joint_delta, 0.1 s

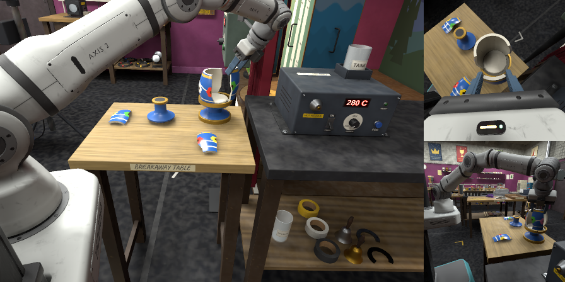R joints 62 58 46 33 85 -105, 493 -566 207, 43 36 -83, 61 -79 -2, 51. Torso joints 544. Camera -360 -228 465, 82 -26 -52, -28 -96 4

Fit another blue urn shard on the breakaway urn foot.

R496557392505575486491
